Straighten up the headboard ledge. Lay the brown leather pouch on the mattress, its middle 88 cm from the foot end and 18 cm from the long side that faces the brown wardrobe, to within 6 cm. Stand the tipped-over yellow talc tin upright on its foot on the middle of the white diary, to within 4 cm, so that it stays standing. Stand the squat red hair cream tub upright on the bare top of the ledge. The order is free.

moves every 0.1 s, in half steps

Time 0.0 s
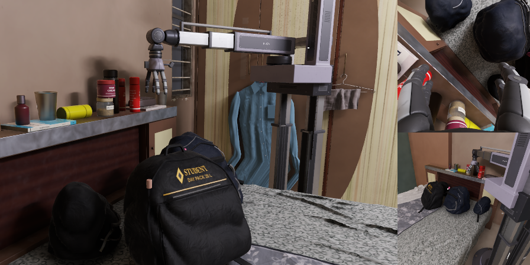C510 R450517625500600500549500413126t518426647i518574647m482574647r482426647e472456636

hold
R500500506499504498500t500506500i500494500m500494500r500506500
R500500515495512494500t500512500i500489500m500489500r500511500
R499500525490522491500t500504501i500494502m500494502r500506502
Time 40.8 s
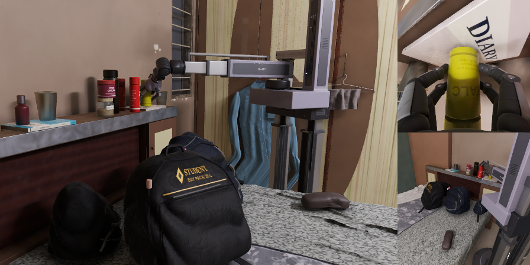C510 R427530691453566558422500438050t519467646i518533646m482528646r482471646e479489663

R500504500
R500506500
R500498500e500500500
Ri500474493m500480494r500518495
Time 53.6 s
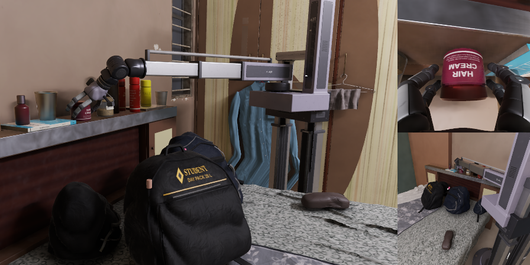C510 R380536573431571517477500403094t518444647i518554646m482554647r482446647e442492578

Ri500504500
hold
hold
hold
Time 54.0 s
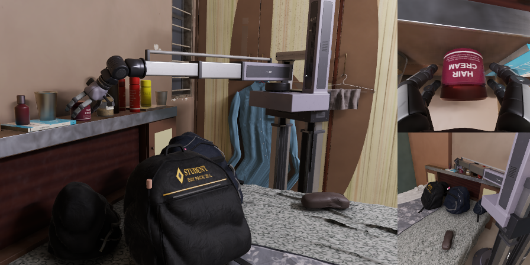C510 R380536573431571517477500403098t518443647i518557646m482556647r482443647e442492578

R502498499
R516494496501500504500
R534488492502500507500
R556484488501500509500
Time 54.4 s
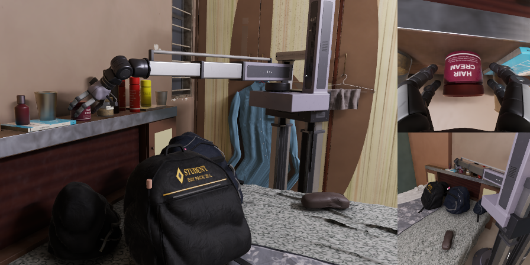C510 R385534571429568517477500403098t518443647i518557646m482556647r482443647e446492577

R574484485501500511500
R592484478503500511500
R608482475503500511500
R602482475503500509500
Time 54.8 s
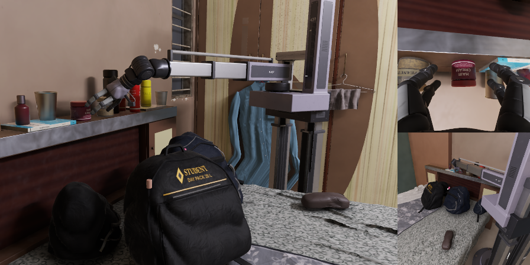C510 R404531567424562518477500403098t518443647i518557646m482556647r482443647e466492573

R585484482501500509500
R564490484502500507500
R548492487
R523496494
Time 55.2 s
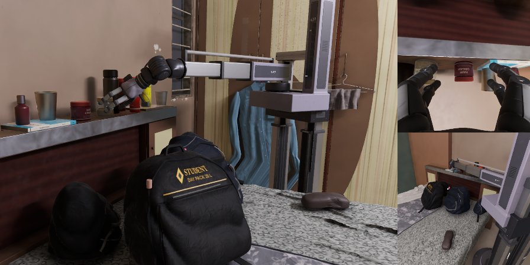C510 R416528564421559519477500403098t518443647i518557646m482556647r482443647e481492571

R509498499500500500500
hold
hold
hold
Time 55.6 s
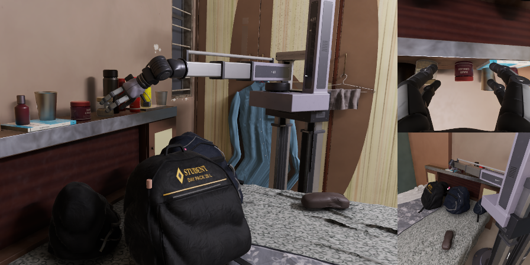C510 R417528564421558519477500403098t518443647i518557646m482556647r482443647e482492570

hold
hold
hold
hold
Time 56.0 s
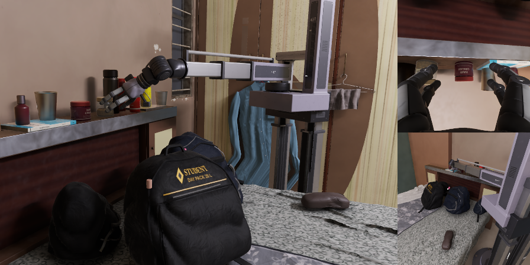C510 R417528564421558519477500403098t518443647i518557646m482556647r482443647e482492570

hold
R501500498
hold
hold
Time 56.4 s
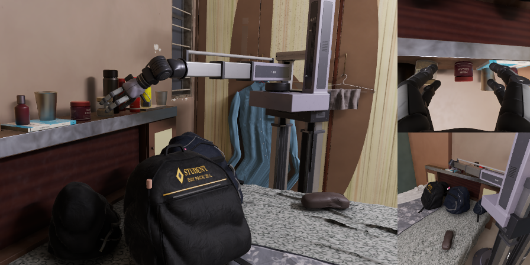C510 R417528564421559519477500403098t518443647i518557646m482556647r482443647e482492570

hold
hold
hold
hold
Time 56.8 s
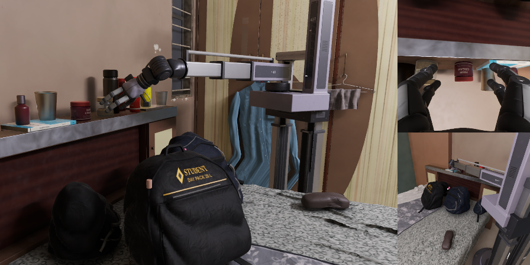C510 R417528564421559519477500403098t518443647i518557646m482556647r482443647e482492570

done
